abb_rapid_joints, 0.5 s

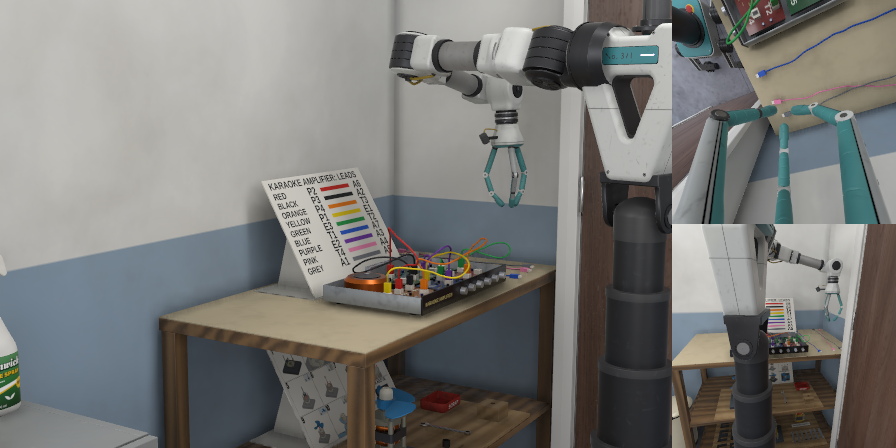R joints 114 82 80 90 -97 -76 -46, -313 -595 1021, -1 6 -100, -56 -82 -5, 25, tips 0 -19 199, 16 10 199, -16 10 199. Torso joints 493. Base. Camera 1673 1065 1345, -64 -76 -15, -76 64 0
MoveAbsJ [113.9,82.0,80.4,89.6,-96.8,-75.8,-46.3], vmax, fine, tool0;
g_MoveTo 25.1;
Set_thumb [0.0,-18.9,199.4];
Set_index [16.2,9.7,199.1];
Set_middle [-16.4,9.7,199.3];
Set_torso [492.9];
Set_base [0.0,0.0,0.0];

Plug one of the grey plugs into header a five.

MoveAbsJ [116.8,91.2,83.7,80.1,-99.2,-69.1,-89.4], vmax, fine, tool0;
g_MoveTo 25.7;
Set_thumb [0.0,-19.1,199.4];
Set_index [16.6,9.8,199.2];
Set_middle [-16.7,9.9,199.4];
Set_base [0.0,-0.2,0.0];
